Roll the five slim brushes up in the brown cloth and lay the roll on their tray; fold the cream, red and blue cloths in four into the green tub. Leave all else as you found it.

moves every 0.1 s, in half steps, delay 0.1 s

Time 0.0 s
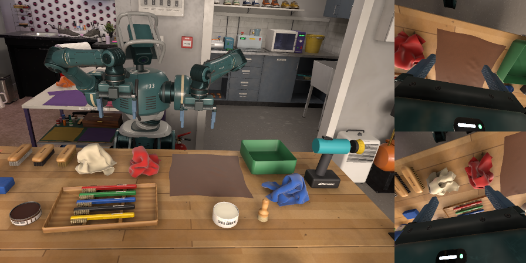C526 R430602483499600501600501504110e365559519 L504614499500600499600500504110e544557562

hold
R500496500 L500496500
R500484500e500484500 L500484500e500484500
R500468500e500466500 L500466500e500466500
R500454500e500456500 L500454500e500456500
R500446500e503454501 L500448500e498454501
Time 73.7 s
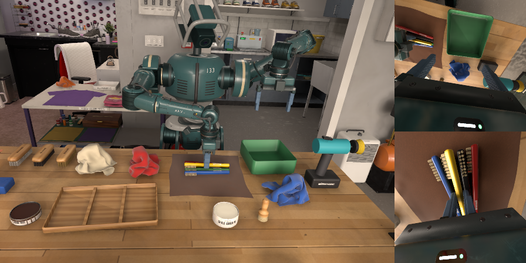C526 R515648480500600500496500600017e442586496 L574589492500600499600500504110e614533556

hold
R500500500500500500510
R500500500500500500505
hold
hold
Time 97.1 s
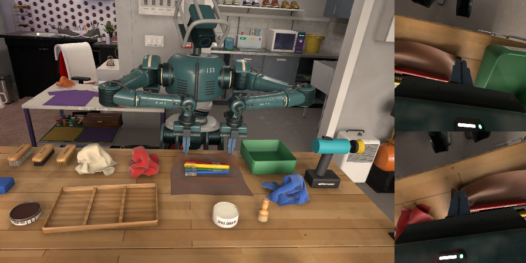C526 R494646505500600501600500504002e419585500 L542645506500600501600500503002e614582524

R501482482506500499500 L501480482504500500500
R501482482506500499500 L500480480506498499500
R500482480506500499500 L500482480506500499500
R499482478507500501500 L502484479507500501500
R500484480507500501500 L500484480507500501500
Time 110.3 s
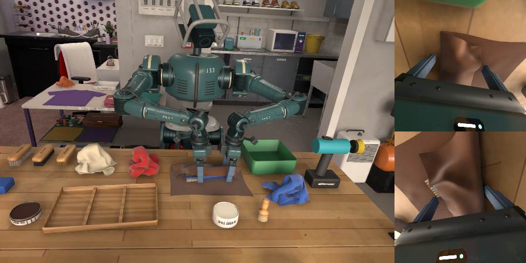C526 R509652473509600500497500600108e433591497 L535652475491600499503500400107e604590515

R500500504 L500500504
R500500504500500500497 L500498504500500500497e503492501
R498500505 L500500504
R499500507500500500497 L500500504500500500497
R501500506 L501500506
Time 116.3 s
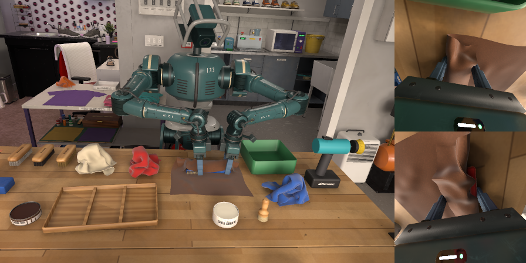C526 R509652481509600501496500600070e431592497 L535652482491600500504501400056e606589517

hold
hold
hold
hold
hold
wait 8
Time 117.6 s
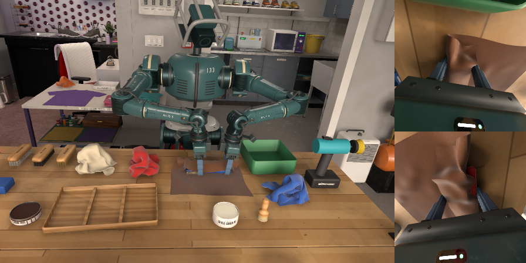C526 R509652481509600501496500600070e431592497 L535652482491600500504501400056e606589517

hold
hold
hold
hold
hold
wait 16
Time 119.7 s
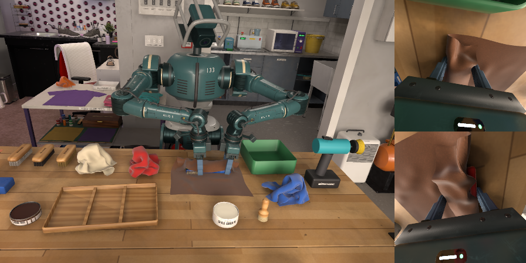C526 R509652481509600501496500600070e431592497 L535652482491600500504501400056e606589517

hold
hold
hold
hold
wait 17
R501500502500500500506
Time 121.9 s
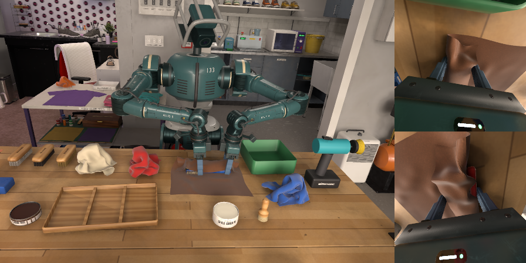C526 R509652481509600501496500600070e431592497 L535652482491600500504501400056e606589517

R499500503500500500510
R500500504
R500500504500502500505
R501500506
R499500507500500500505
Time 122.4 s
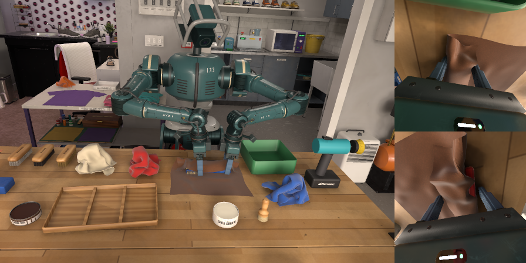C526 R509652482509600500497500600085e431592497 L535652482491600500504501400056e606589517

hold
R500500504
hold
hold
hold
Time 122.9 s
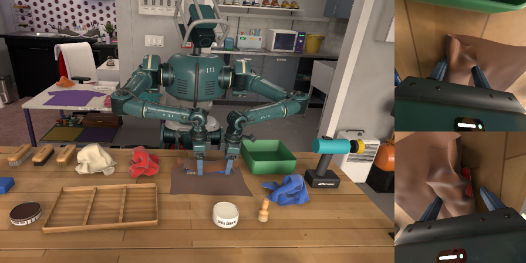C526 R509652483509600500497500600090e431592497 L535652482491600500504501400056e606589517

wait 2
R499488498
R499476498500500500504
R499468498
R499466498
R498466496e501476497
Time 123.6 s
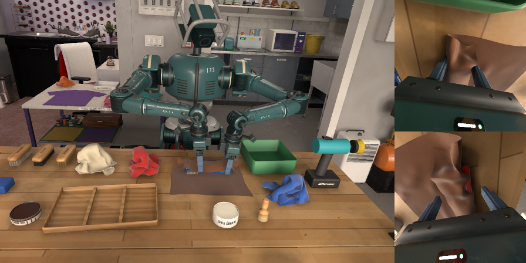C526 R509647483509600500497500600094e430590497 L535652482491600500504501400056e606589517

R497468497
R493474499499500503500
R486478502499500503497
R477482503500500504500
R469484505500500504496
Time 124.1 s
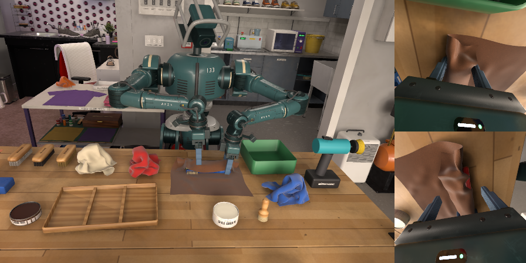C526 R507639482507600500497500600091e429585497 L535652482491600500504501400056e606589517

R465486504500500504500
R464492503501500506497
R463498501
R461502500500500504497
R459504501500500504500
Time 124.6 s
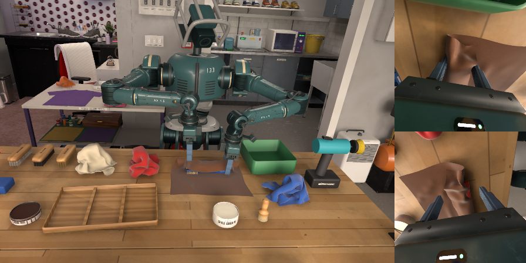C526 R497637483503600500497500600084e422583498 L535652482491600500504501400056e606589517

R459504501502500504496
R465506500502500504500
R473504499
R485502500
hold
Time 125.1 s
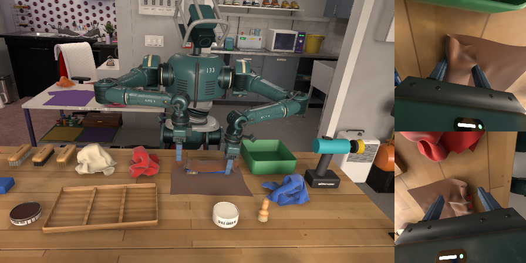C526 R488638483500600500497500600080e415583501 L535652482491600500504501400056e606589517

hold
hold
hold
hold
hold
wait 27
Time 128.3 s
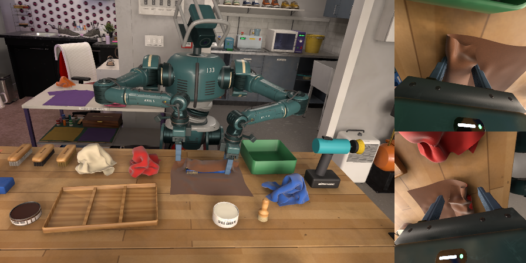C526 R487638483500600500497500600080e414583501 L535652482491600500504501400056e606589517

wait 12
R498508505500500500488
R498516510500498500476
R499514507
R499506503
hold
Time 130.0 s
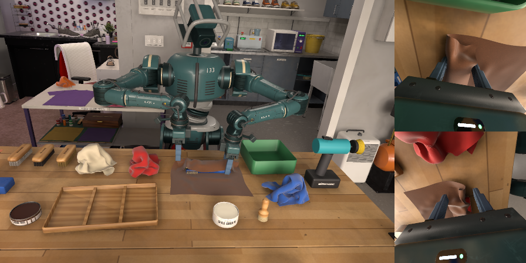C526 R487640484500600500496500600056e414585502 L535652482491600500504501400056e606589517

R500500500
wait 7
R501510502
R500522504500500500496
R498526505
R498524505500500500496
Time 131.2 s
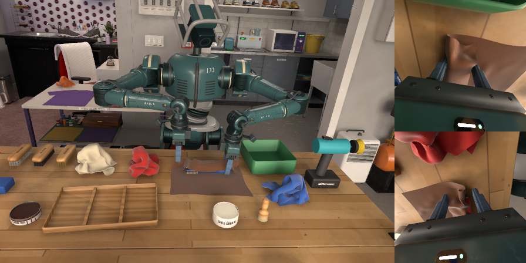C526 R487643485500600500496500600054e414586502 L535652482491600500504501400056e606589517

R500524504
R502524504
R501514502
hold
hold
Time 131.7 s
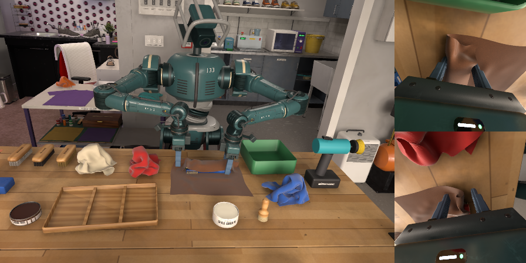C526 R487649486500600500496500600050e413589502 L535652482491600500504501400056e606589517

R498500501500500500491
hold
hold
hold
R501500502500500500492
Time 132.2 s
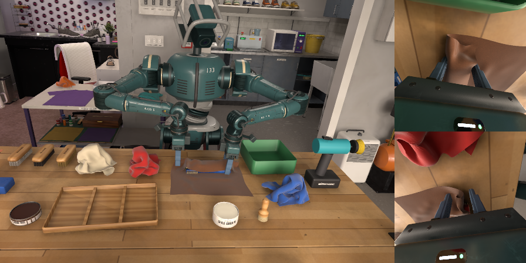C526 R487649486500600500496500600041e413589502 L535652482491600500504501400056e606589517

hold
hold
hold
R500500500500500500492
hold
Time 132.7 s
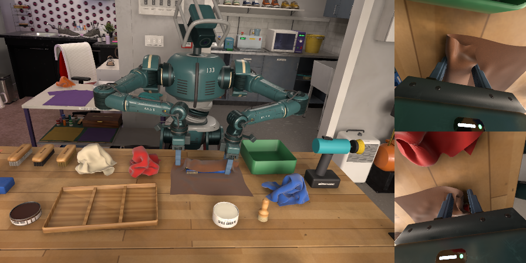C526 R487649486500600500496500600029e413589502 L535652482491600500504501400056e606589517

hold
hold
R500500500500500500491
R501500502
hold
hold
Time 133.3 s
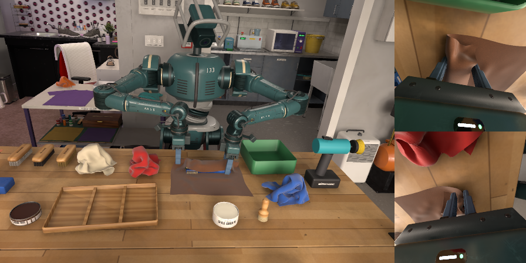C526 R487649486500600500496500600016e413589502 L535652482491600500504501400056e606589517

R500500500500500500493
hold
hold
hold
hold
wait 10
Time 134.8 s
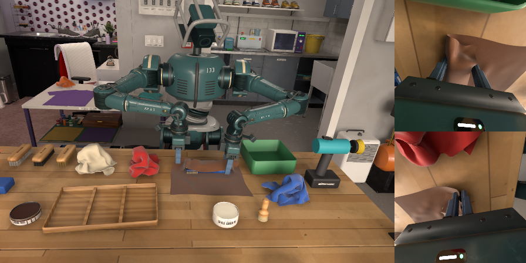C526 R487649486500600500496500600009e413589502 L535652482491600500504501400056e606589517

hold
hold
hold
hold
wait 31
R500500500500500500495
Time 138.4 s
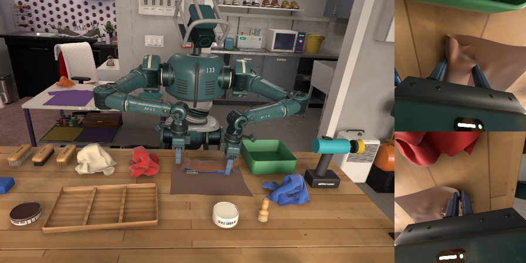C526 R487649486500600500496500600009e413589502 L535652482491600500504501400056e606589517

hold
R501500502
hold
hold
hold
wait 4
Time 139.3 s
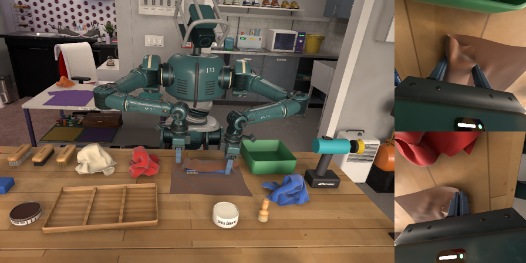C526 R487649487500600500496500600002e413589502 L535652482491600500504501400056e606589517

hold
hold
hold
hold
hold
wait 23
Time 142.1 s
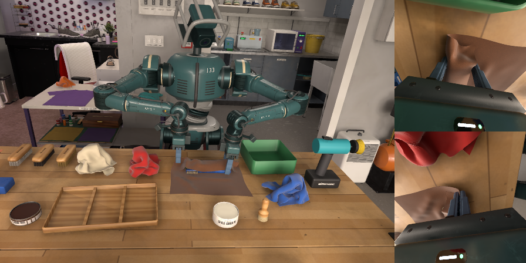C526 R487649487500600500496500600002e413589502 L535652482491600500504501400056e606589517

hold
hold
hold
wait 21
R498500501
R498498501499500498500
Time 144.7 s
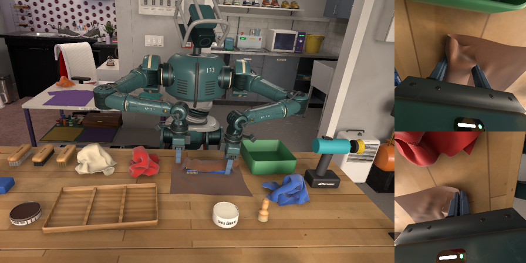C526 R487649487500600500496500600002e413589502 L535652482491600500504501400056e606589517

R499498503498500495500
R498496505497500493500
R497494503497500493500
R495494504496500491500
R496494506495500489500
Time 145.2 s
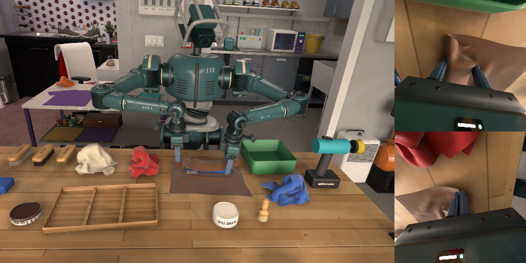C526 R486648487505600498496502600002e410589504 L535652482491600500504501400056e606589517

R496494506495500489500
R496494506495498489500
R496494506495498489500
R495492504495500489500
R495492504495500489500
